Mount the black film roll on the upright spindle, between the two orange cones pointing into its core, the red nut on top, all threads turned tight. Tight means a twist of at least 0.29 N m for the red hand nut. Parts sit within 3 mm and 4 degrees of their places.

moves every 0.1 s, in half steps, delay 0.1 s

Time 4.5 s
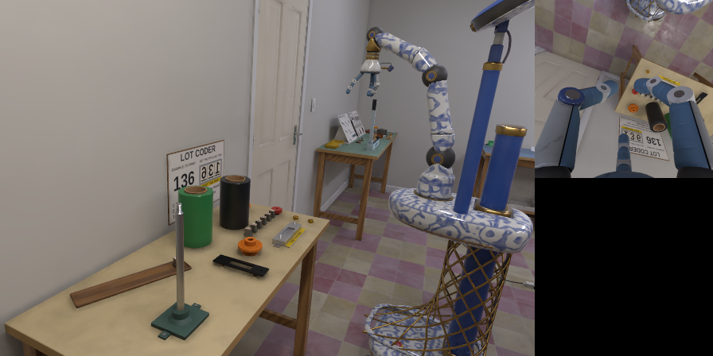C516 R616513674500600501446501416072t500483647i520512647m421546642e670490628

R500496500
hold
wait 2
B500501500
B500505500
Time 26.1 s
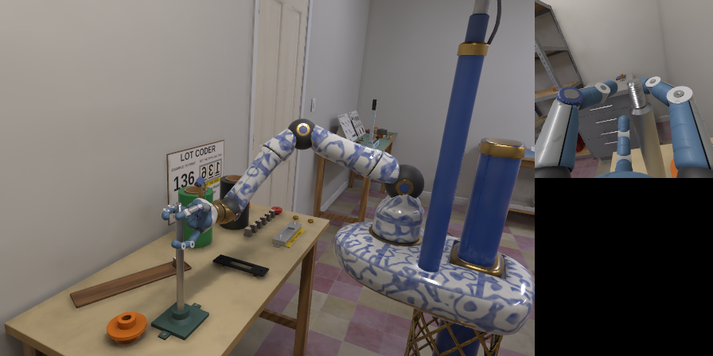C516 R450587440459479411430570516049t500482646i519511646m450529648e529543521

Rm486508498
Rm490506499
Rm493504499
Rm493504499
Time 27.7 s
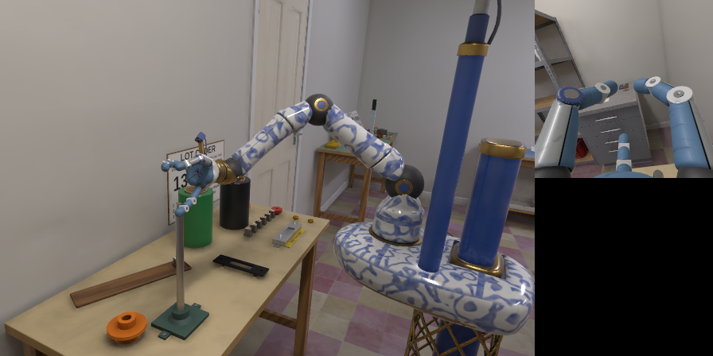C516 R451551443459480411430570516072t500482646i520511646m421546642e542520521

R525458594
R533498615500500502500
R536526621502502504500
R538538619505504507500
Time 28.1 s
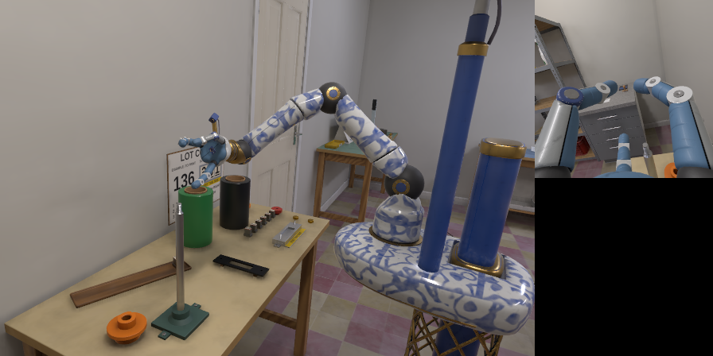C516 R458548466457480412430569518072t500482646i520511646m421546642e551514530

R541544616512506514500
R541550616518508518500
R541554614523512523500
R541556612527514525500
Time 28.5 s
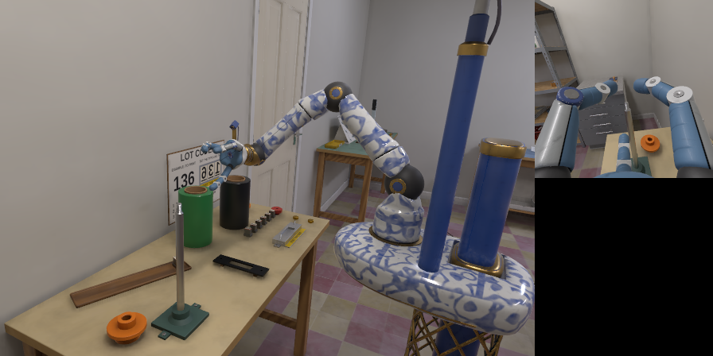C516 R467559492453486413424556532072t500482646i520511646m421546642e557514539

R543558608529512526500
R545560608531512526500e518508532
R545562608535512528500
R546560606537512531500
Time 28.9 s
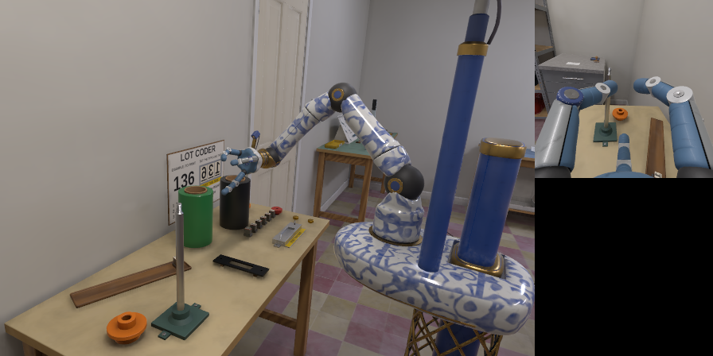C516 R476571516446496416419530550072t500482646i520511646m421546642e562515547

R546560606539512531500
R546562604539510529500
R544562602541508527500
R544562602543508527500
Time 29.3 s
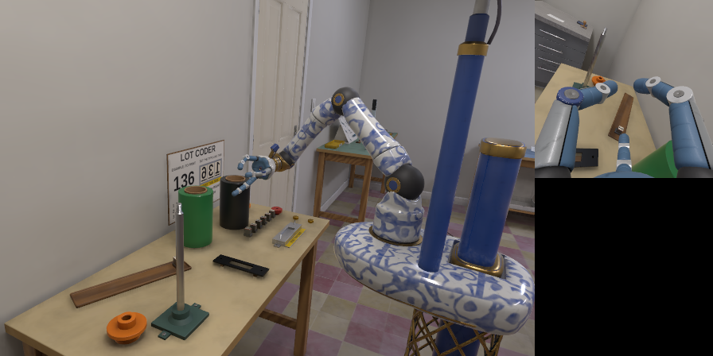C516 R487585539440508421420495560072t500482646i520511646m421546642e567519555

R546562602543508527500
R546564602543506527500
R546564602545504526500
R546564600546502524500
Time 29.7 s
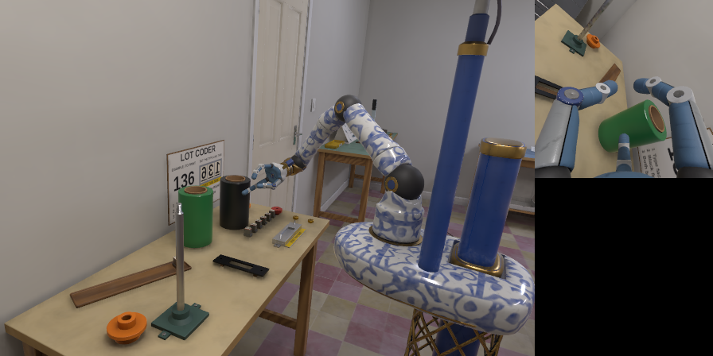C516 R497600562433519428428459556072t500482646i520511646m421546642e572526565

R547564598544502521500
R546564600544500521500e518546534
R546564600544500519500e516550534
R545566598542500517500
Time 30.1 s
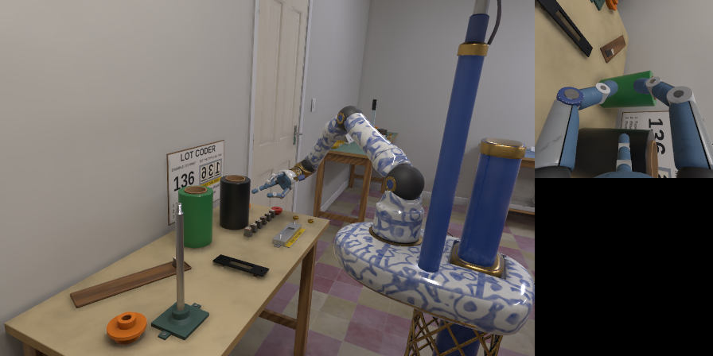C516 R507615585430531436437432537072t500482646i520511646m421546642e577537573

R545566598540498517500
R543566596539498515500
R538560585533498512500
R530552570527498509500
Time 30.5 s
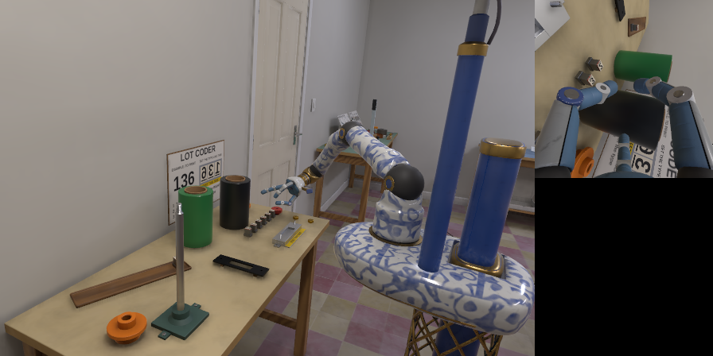C516 R517629606427540444445418513072t500482646i520511646m421546642e582552581

R518540549521498507500
R509524529513500506500
R501510512508500503500
R498502504
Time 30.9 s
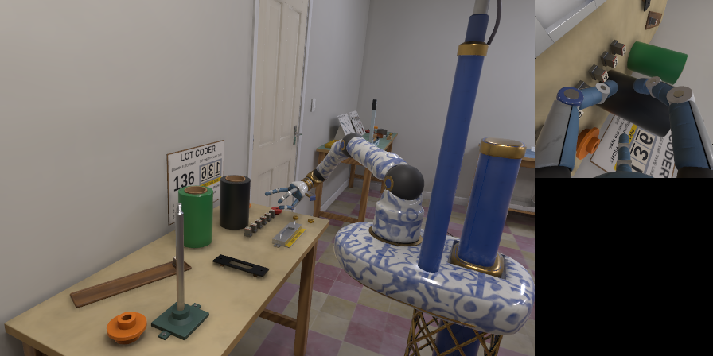C516 R520636613426543448448414503072t500482646i520511646m421546642e584561583

R498500500
hold
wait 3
R500498498
hold
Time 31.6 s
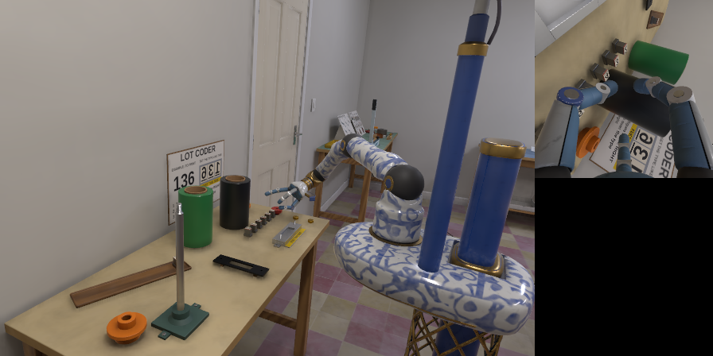C516 R520636613426543448448415503072t500482646i520511646m421546642e584560583

hold
hold
B502499500
B507496500
B515491500
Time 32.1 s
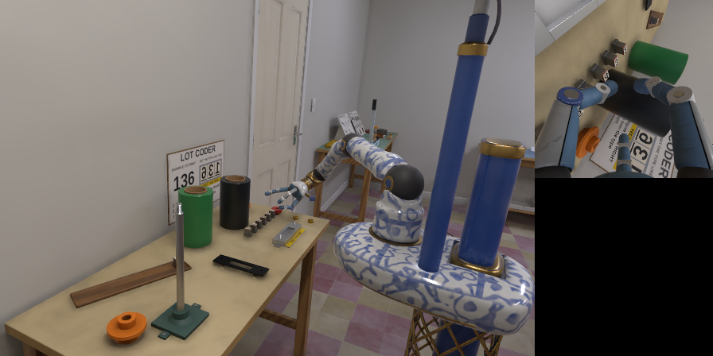C516 R520636614426543448448414503072t500482646i520511646m421546642e584560584

B523486500
B529482500
B534480501
B537478501
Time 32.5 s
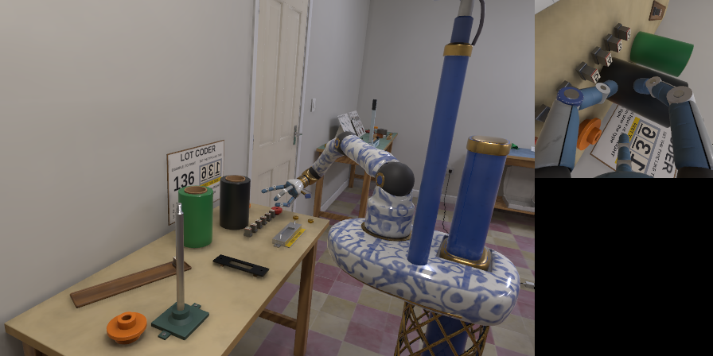C516 R514636625426543448448414503072t500482646i520511646m421546642e577560597

B539476500
B540476500
B538477501
B535479501
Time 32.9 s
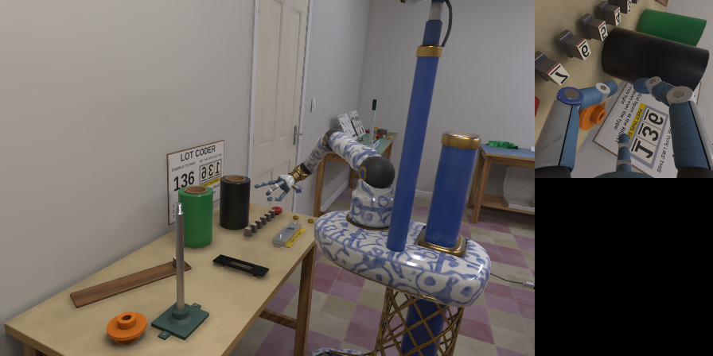C516 R504636643426543448448414503072t500482646i520511646m421546642e568560615

B531481500
B525485500
B518489500
B510494500
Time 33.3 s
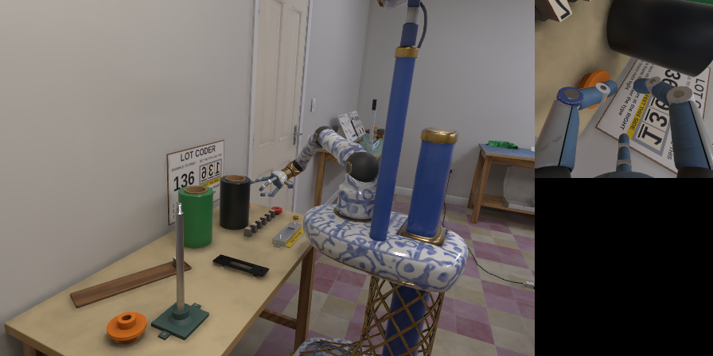C516 R497636656427543447448415503072t500482646i520511646m421546642e561560627

hold
R500498498
hold
hold
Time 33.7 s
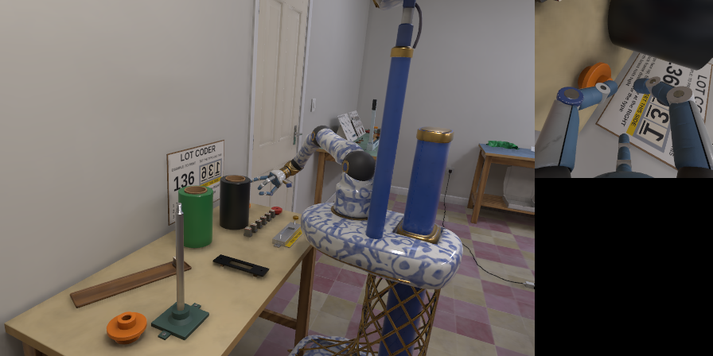C516 R497636658426543448448414503072t500482646i520511646m421546642e561560627

hold
hold
R498516498
R494536497
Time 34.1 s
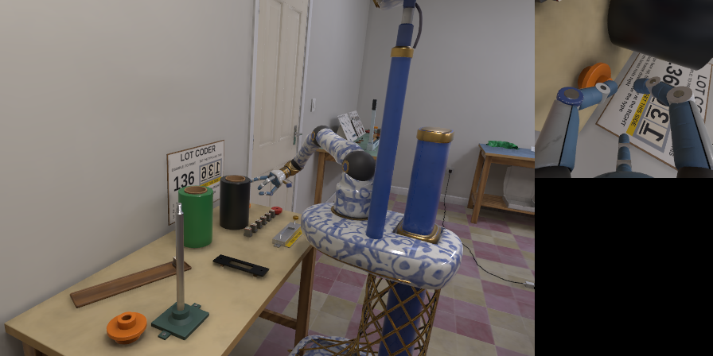C516 R496636658426543448448414502072t500482646i520511646m421546642e561561628

R487552494
R481560490
R474562485500502500500
R466558480
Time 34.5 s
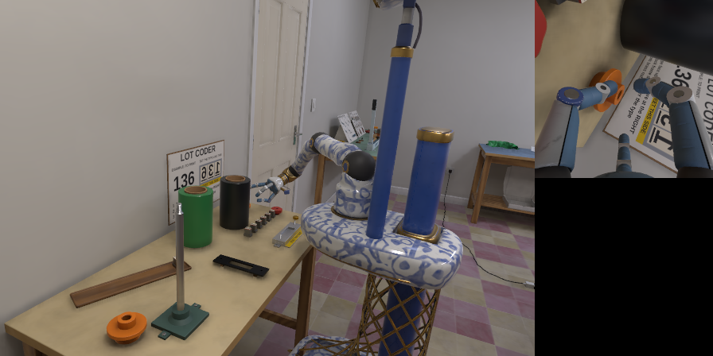C516 R493648656427543447448414503072t500482646i520511646m421546642e559572628

R462540477
R460522477
R468510482
R477502487
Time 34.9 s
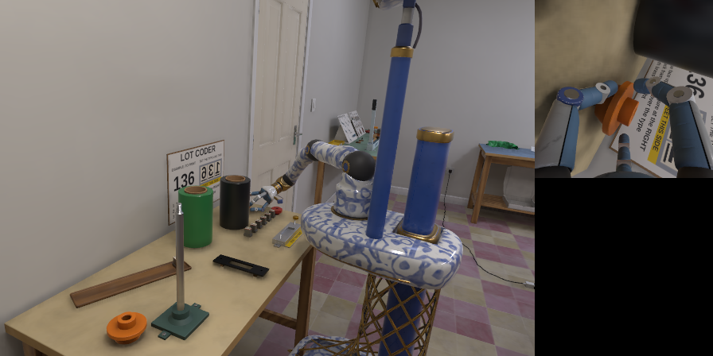C516 R485656651426543448448414503072t500482646i520511646m421546642e554576626

R489500493
hold
Rt500501501
hold
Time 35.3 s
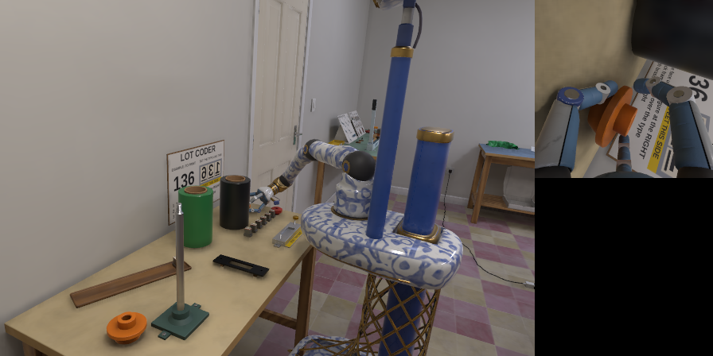C516 R483656650426543448448414503071t500483647i520511646m421546642e554575626

hold
hold
R502500502t500499499
hold
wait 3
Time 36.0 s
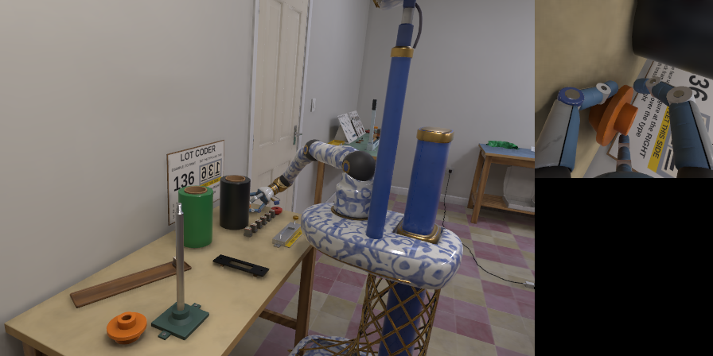C516 R483656650426543448448415503071t500483646i520511646m421546642e554575626

Rm509494504
Rm515491506
Rm520488508
Rt500499501m518490506
Rm515491503
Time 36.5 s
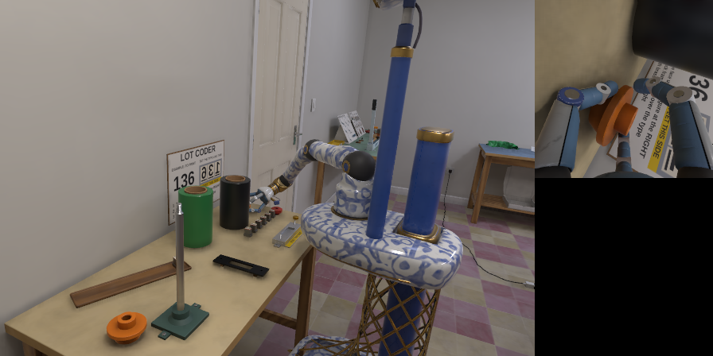C516 R483656650426543448448415503058t500483646i520511646m438536649e554575626

Rt500499502m514492502
Rt500500501m515491501
Rt500501500m517490501
Rt500502498m518488501
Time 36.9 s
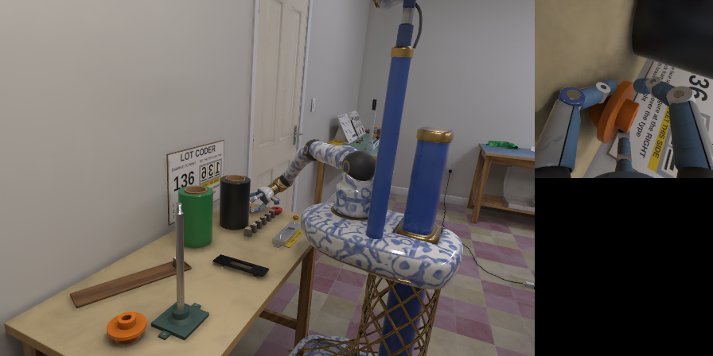C516 R483656650426543448448414503054t500481648i520511646m446533650e554575626

Rt500504497
Rt500506495
Rt500507495
R502498500t500509495
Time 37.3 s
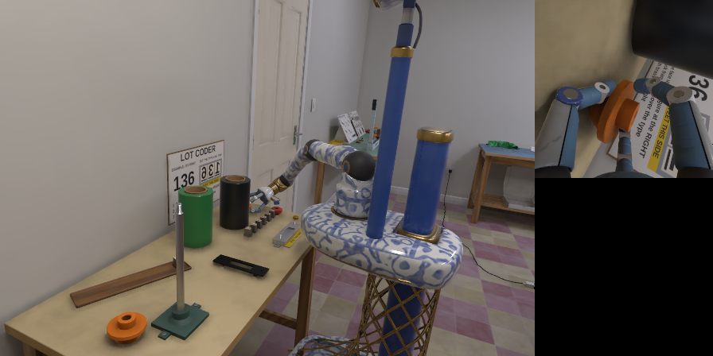C516 R483656650426543448448415503053t500481646i520511646m447532650e554575626

R502480500
R500456500
R498424496500500500500
R499398494e499406492
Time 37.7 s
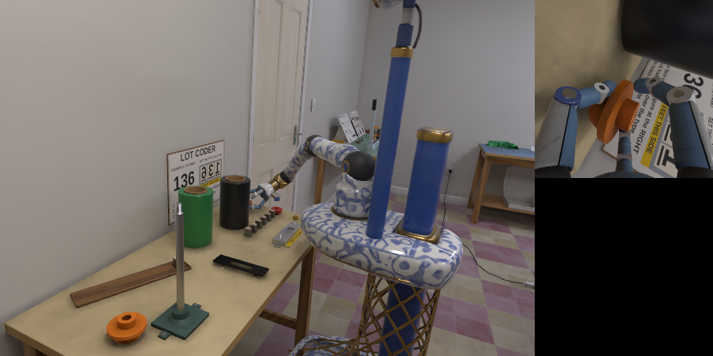C516 R483647650426543448448415503053t500481646i520511646m447532650e554566626

R497380492496500500500e498400484
R494374485492500497500
R488374478483502494500
R485376470473502491500
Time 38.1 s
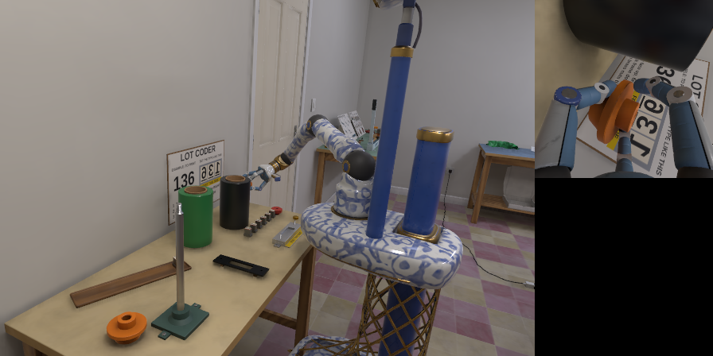C516 R481620647427542447445417510053t500481646i520511646m447532650e555544621

R481382459463502486500
R476388451456504481500
R471396438449504476500
R467408424441502471500
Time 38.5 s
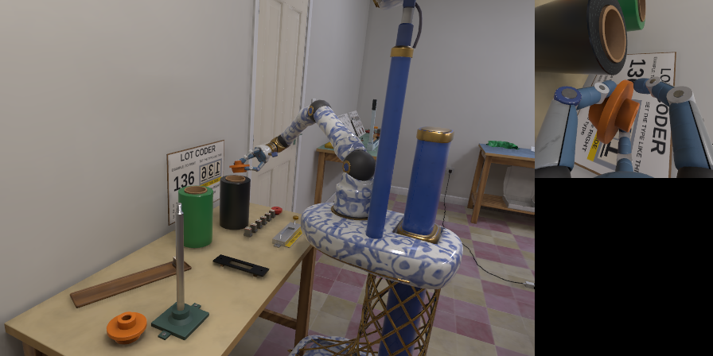C516 R476595636430534437435434537053t500481646i520511646m447532650e553530614

R462424411438500466500
R462438401434498462500e472474466
R462450393433496456500e468480466
R463460389433492452500e469486470
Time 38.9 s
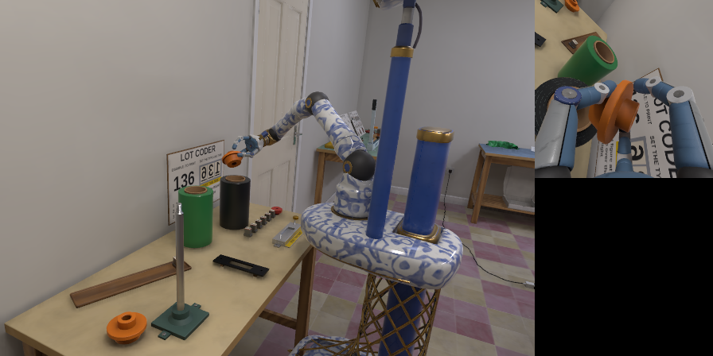C516 R468580613438519424421481559053t500481646i520511646m447532650e548523606

R463470385434490450500e467492474
R464478383436488448500
R468482379438482444500
R470484380442478445500
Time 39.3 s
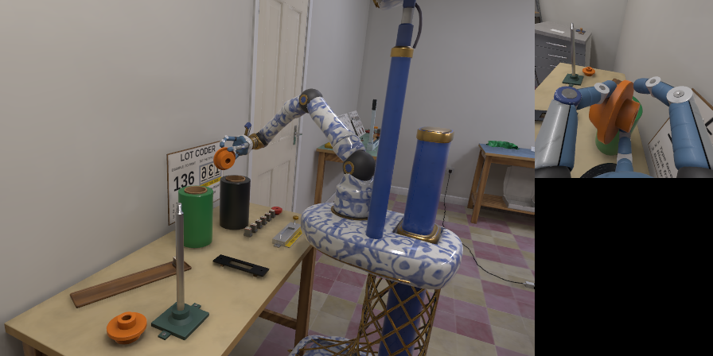C516 R460574587450501413421541546052t500482645i520511646m448533650e540522600

R472488380446478443500
R474488378450476444500
R479488375454472444500
R481488375458470447500
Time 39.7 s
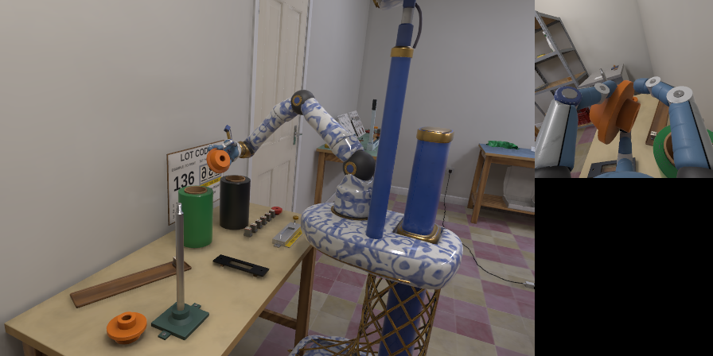C516 R455571559464484408444582508052t500482645i520511646m448534650e532524594

R481488377464470447500
R482488377468470450500e455514456
R485490375469470452500
R485490373473468454500
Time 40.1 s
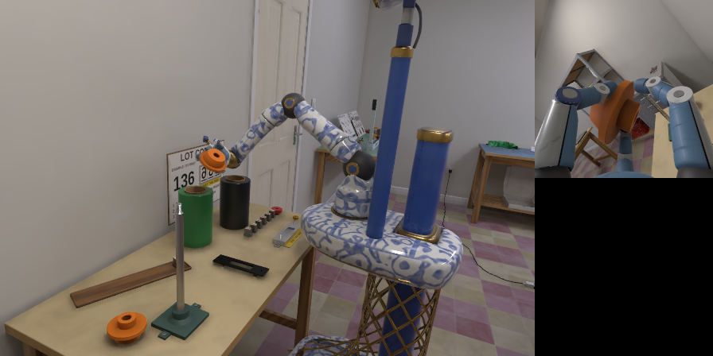C516 R451568531477471407481595475052t500482645i520511646m448534650e522528585

R487490376477468459500
R487492376480472461500
R487492374484474464500
R489492374486476468500
